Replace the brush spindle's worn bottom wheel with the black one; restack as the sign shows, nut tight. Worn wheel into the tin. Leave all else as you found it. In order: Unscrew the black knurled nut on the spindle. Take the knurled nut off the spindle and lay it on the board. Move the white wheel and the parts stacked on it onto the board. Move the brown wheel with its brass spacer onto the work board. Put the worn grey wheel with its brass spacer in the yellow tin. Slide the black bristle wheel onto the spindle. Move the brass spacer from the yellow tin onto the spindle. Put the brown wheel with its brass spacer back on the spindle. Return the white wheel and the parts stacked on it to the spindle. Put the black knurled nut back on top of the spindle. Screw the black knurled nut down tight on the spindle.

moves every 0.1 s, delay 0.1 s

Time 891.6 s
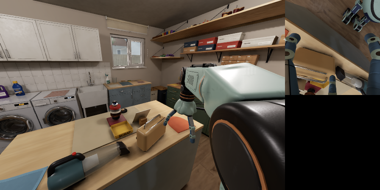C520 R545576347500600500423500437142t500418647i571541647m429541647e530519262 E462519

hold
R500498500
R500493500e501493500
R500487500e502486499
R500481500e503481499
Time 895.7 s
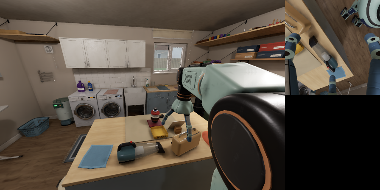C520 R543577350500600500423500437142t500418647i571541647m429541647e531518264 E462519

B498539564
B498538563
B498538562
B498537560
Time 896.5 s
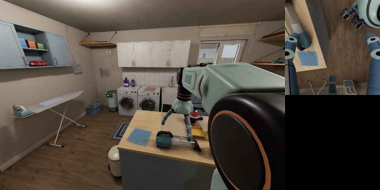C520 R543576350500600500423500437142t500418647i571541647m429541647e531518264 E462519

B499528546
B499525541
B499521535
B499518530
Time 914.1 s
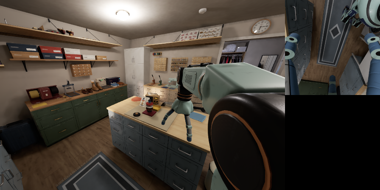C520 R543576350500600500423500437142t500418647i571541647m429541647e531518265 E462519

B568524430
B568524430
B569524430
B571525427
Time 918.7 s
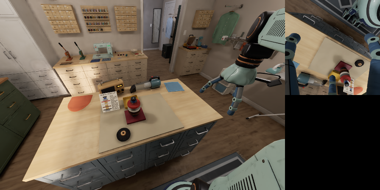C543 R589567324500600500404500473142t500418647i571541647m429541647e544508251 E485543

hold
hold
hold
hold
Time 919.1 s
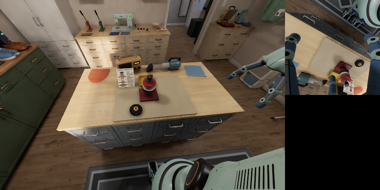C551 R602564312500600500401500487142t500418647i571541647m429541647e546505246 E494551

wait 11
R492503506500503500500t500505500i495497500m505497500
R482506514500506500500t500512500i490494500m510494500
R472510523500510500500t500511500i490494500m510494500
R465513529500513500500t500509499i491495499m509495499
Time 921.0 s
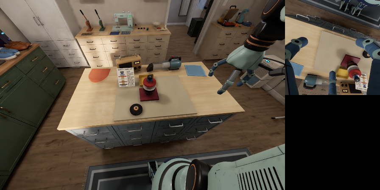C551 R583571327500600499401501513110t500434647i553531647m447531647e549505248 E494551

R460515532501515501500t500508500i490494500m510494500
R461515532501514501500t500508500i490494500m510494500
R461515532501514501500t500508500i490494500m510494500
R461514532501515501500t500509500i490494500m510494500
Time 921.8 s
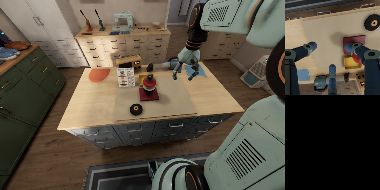C551 R548584354500600499416501554065t500455647i533519647m467519647e549510269 E494551

R460515532501515501500t500504500i499499500m501499500
R461515532501515501500t500505499i495497499m505497499
R462515532501514501500t500510498i490495497m510495497
R461515532500514501500t500501500i502501500m498501500
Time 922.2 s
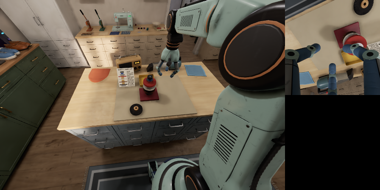C551 R530590368501600500430501571054t500463646i529517646m471517646e544516283 E494551

R462517531500514501500
R466519528501513500500i507504502m493504502
R476521519501509500500
R488519510501505501500
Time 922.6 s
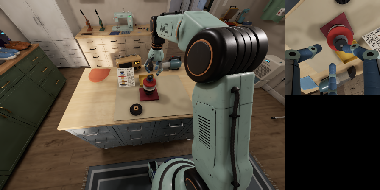C551 R514597380500600499446501584054t500465646i530517646m470517646e537526298 E494551

R497511503
hold
hold
hold
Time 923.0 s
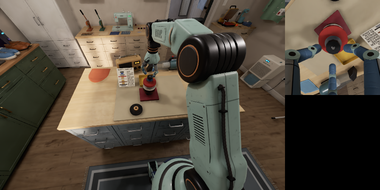C551 R511602383500600500450500587055t500464646i531518647m469518647e535529301 E494551

R498508499
R496517498
R496520498
R498518499
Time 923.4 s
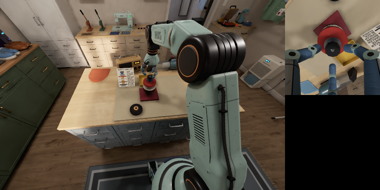C551 R510606383500600500450500587055t500464646i531518647m469518647e534529301 E494551

R500511499
R500504500
hold
R500500500
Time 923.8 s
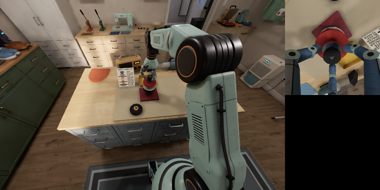C551 R509611382500600500450500587055t500464646i531518647m469518647e534530301 E494551

Rt500504500i496497500m504497500
hold
Rt500504500i496497500m504497500
Rt500504500i495498500m505498500
Rt500504500i495498500m505498500
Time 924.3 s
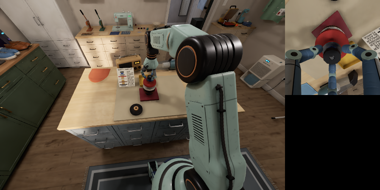C551 R509611382500600500450500587047t500468646i527515647m473515647e534530301 E494551

Rt500504500i495498500m505498500
Rt500504500i496497500m505497500
Rt500504500i496497500m500500499
Rt500499500i499499500m502499499
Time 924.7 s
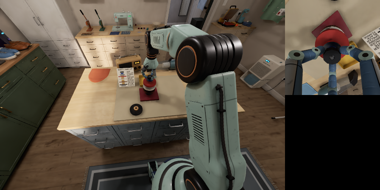C551 R509611382500600500450500587037t500473646i522513647m477514647e534530301 E494551

Rt500507497i490494495m512493495
Rt500514494i482490490m521488490
Rt500515494i481489490m521488490
R500500500500498500500
R500499500500488500500t500516493i480488489m523488488
R500499500500478500500t500518492i478487487m525486486
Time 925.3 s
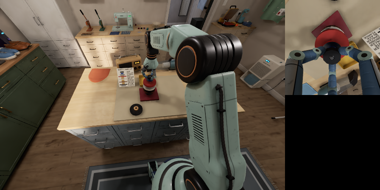C551 R509611382500600500449500586034t500475646i520512646m478512646e534530301 E494551

R500499500500473500500t500520491i476484485m529487484
R501499500500470500500i479483486
R501499501500461500500i480482486m531490484
R501499501500453500500i480482486
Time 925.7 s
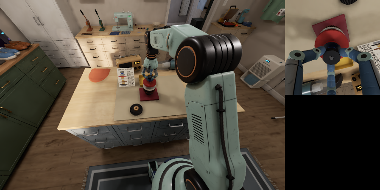C551 R509611382500600500417500556033t500475646i518513646m476510646e534530302 E494551

R501499500500448500500
R500499500500448500500i475486485m527486485
R500499500500448500500
R500499500500448500500
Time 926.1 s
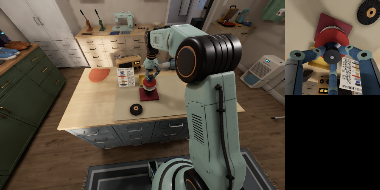C551 R510611382500600500400500494033t500475646i521510646m480513646e534530301 E494551

R500499500500449500500m525485486
R500499500500449500500
R500499500500448500500t500518492i476488487m522486488
R499499500500449500500t500520491i473487485m525485485
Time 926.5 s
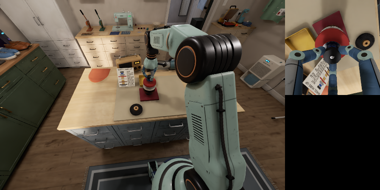C551 R510611382500600500440500420033t500475646i521511646m480513646e534530301 E494551

R499500501500449500500
R499500501500452501500
R499500500500470501500
R499500500500490500500
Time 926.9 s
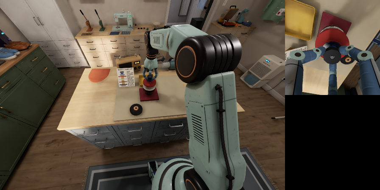C551 R510611382500600500506500400033t500475646i521511646m480513646e534530301 E494551

hold
R499500500500500500500
Rt500515494i479490490m519487490
R499500500500501500500t500505498i492496497m507496497
R499500501500504500500t500499500i501500500m499501500
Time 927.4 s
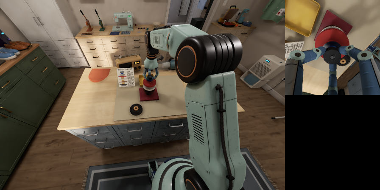C551 R510611382500600500510500401033t500475646i521511646m479513646e534530301 E494551

R499500501500511500500t500497500i502501500m497502500
R500500500500519500500t500496500i503502500m496501500
R500501500500534500500
R500501500500547500500t500499500
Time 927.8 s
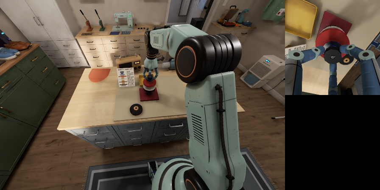C551 R510611382500600500494500400040t500472646i525512647m477515646e534530301 E494551

R500500500500553500500i502502500m498501500
R500500500500554500500t500499501
R500500500500553500500
R500500500500555500500m499500500
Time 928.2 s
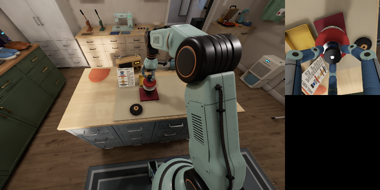C551 R510611382500600500428500430044t500470646i527514647m474516647e534530302 E494551

R500500500500554500500i500501500
R500500500500554500500
R500500500500554500500
R500500500500553500500
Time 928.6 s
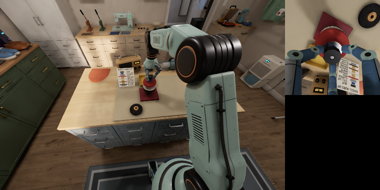C551 R510611382500600500401500514046t500469647i527515647m473516647e534530302 E494551

R500500500500555500500
R500500500500555500500
R500500500500554500500
R500500500500554500500
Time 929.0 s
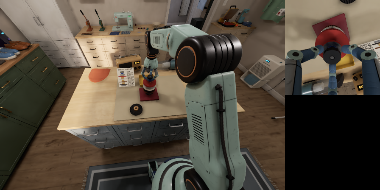C551 R510611382500600500434500575046t500469647i527516647m473516647e534530302 E494551

R500500500500554500500
R500500500500555500500
R500500500500555500500
R500500500500554500500
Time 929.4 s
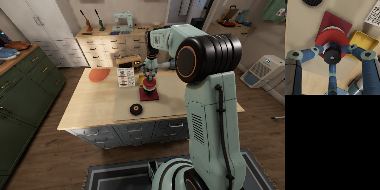C551 R510611382500600500509500600046t500469647i527516647m473516647e534530302 E494551

R500500500500554500500
R500500500500553500500
R500500500500554500500
R500500500500554500500
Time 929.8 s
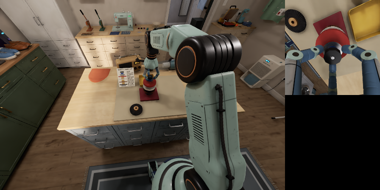C551 R510611382500600500584500554046t500469647i527516647m473516647e534530302 E494551

R500500500500554500500
R500500500500555499500
R500500500500553499500
R500500500501554500500
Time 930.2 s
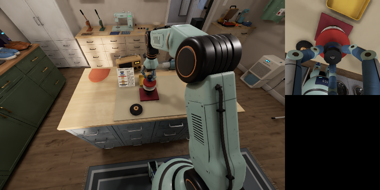C551 R510611382500600500599500487046t500469647i527516647m473516647e534530302 E494551

R500500500501554500500
R500499500500551500500
R500500500500531500500
R500500500500511500500
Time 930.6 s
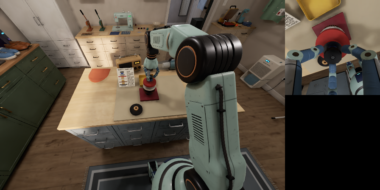C551 R510611383500600500561500421046t500469647i527516647m473516647e534530302 E494551

R500500500500502500500
hold
hold
Rt500506500i495497500m504497500
hold
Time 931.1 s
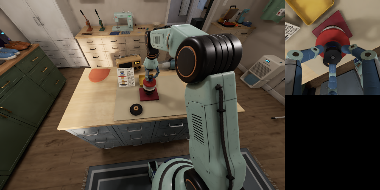C551 R510611383500600500552500415046t500469647i527516647m473516647e534530301 E494551

Rt500506500m504497500
Rt500506500i495497500m504497500
Rt500501500i500500499m505497500
Rt500504498i495497498m504498498
Rt500508496i490494495m509495495
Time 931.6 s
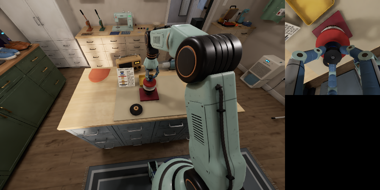C551 R510611383500600500552500415036t500475648i523514647m478513647e534530301 E494551

Rt500510496i488493495m509495495
R500500500500496500500i489494496m509495496
R500499499500477500500
R500499499500456500500t500508497i490493496
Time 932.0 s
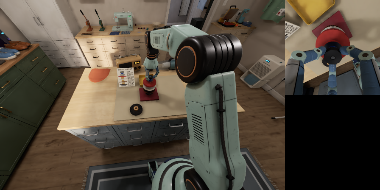C551 R510611383500600500558500418034t500476647i522513646m478512646e534530301 E494551

R500500500500446500500
R500499500500444500500t500510496i489492495m511495495
R500499500500443500500t500511496i488491495m513494495
R500500500500444500500t500512495i487490494m514493494
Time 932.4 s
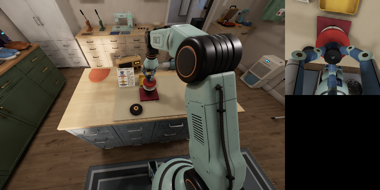C551 R510611382500600500599500484034t500476647i522513646m478512646e534530301 E494551

R500499500500445500500
R500499500500444500500
R500499500500444500500
R500499500500445500500
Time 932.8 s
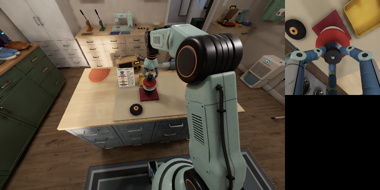C551 R510611382500600500578500563034t500476646i521513646m478512646e534530301 E494551

R500499501499445500500
R500499501499444500500
R500500501500444500500
R500499500500444500500
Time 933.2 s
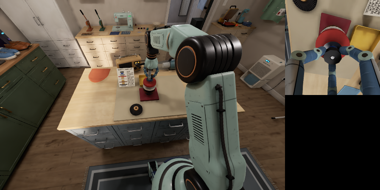C551 R510611382500600500497500600033t500476647i521513646m478512646e534530302 E494551

R500499500500444500500
R499500500500445500500
R499499500500444500500
R499499500500443500500
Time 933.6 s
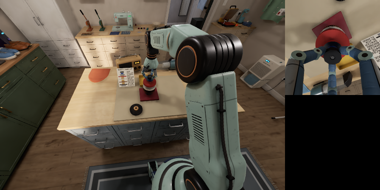C551 R510611382500600500432500573033t500476647i521513646m478512646e534530301 E494551

R499500500500443500500
R499499500500445500500
R499499500500445500500
R499500500500444500500
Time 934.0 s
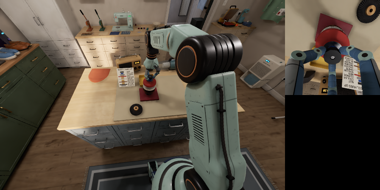C551 R510611382500600500400500498033t500476647i522513646m478512646e534530301 E494551

R499499500500444500500
R499499500500443500500
R499500500500444500500
R500499499500445500500
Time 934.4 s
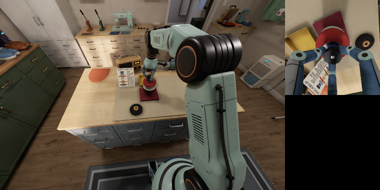C551 R510611383500600500435500424033t500476647i522512646m478512646e534530301 E494551

R500499499500444500500
R500500500500447500500
R500499500500468500500
R500499499500489500500
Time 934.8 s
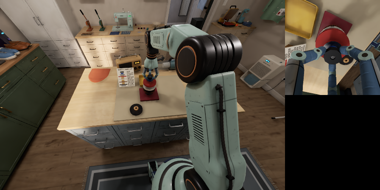C551 R510611383500600500508500400033t500476647i522512646m478512646e534530302 E494551

hold
hold
R500500500500501500500t500506498i493495497m507497497
R500500500500503500500t500499500i499500500m501500500
R500499500500510500500t500498500i502501500m498501500
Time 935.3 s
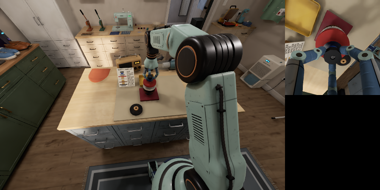C551 R510611382500600500509500400034t500476647i522513646m478512646e534530301 E494551

R500500500500519500500t500496500i503502500m496502500
R500500500500534500500t500495500i504503500m495502500
R500500500500547500500m496502500
R500500500500553500500m498501500
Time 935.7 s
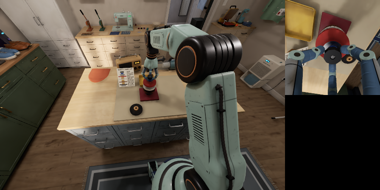C551 R510611382500600500480500402042t500471647i525514647m475514646e534530301 E494551

R500500500500554500500
R500500500500554500500
R500500500500554500500
R500500500500554500500
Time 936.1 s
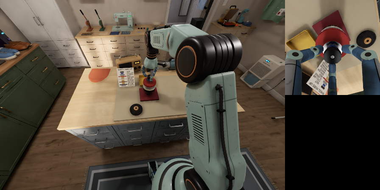C551 R510611382500600500411500455047t500469647i527516647m473515646e534530301 E494551

R500500500500554500500
R500500500500553500500
R500500500500553500500
R500500500500554500500
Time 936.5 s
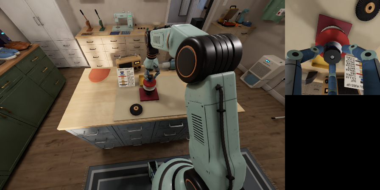C551 R510611382500600500403500524047t500469647i527516647m473515646e534530301 E494551

R500500500500553500500
R500500500500553500500
R500500500500555500500
R500500500500554500500
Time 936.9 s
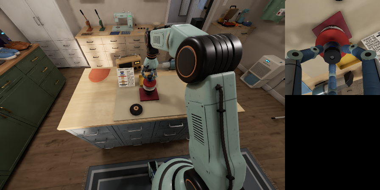C551 R510611382500600500450500587047t500469647i527516647m473515646e534530301 E494551

R500500500500554500500
R500500500500555500500
R500500500500554500500
R500500500500553500500
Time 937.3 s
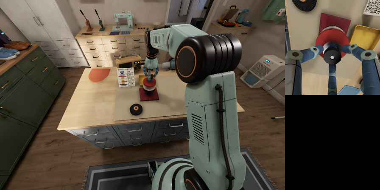C551 R510611382500600500529500596047t500469647i527516647m473515646e534530302 E494551

R500500500500554500500
R500500500500554500500
R500500500500553500500
R500500500501554500500
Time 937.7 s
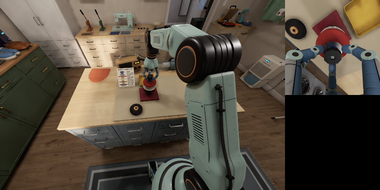C551 R510611382500600500589500546047t500469647i527516647m473515646e534530302 E494551

R500500500501554499500
R500500500500554500500
R500500500500553500500
R500500500500554500500
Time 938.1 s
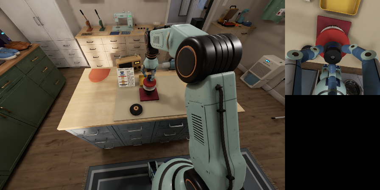C551 R510611383500600500595500467047t500469647i527516647m473515646e534530301 E494551

R500500500500551500500
R500500500500532500500
hold
hold
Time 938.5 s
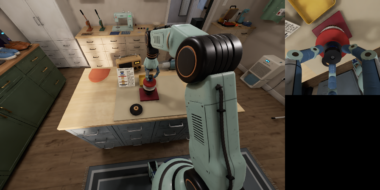C551 R510611383500600500554500416047t500469647i527516647m473515646e534530302 E494551

R500500500500500500500
hold
Rt500506500i495497500m504498501
hold
Rt500506500i495497500m504498500
Rt500506500i495497500m506497500
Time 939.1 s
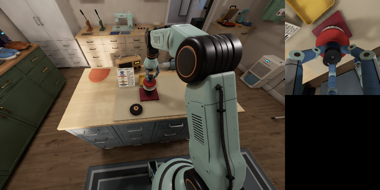C551 R510611382500600500552500415040t500473647i524514647m475514647e534530301 E494551

Rt500501499i499500499m506497499
Rt500503499i496498499m503498499
Rt500507497i491495496m508496496
Rt500510496i488493495m510494495
R500500500500496500500
R500499500500477500500t500509497
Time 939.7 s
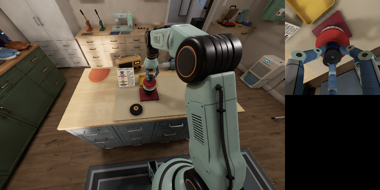C551 R510611382500600500553500415034t500475647i522513647m478512647e534530301 E494551

R500499500500456500500
R500499499500447500500i490493496
R500499499500445500500i490492495m511495495
R500499500500445500500t500510496i488491495m513494495
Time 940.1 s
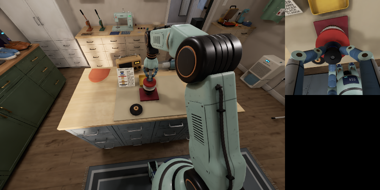C551 R510611382500600500589500455034t500476647i522513647m478512647e534530301 E494551

R500499500500444500500t500512496i487491494m514493494
R500499500500445500500t500512495i486490493
R500499500500445500500m515493493
R500499500500445500500
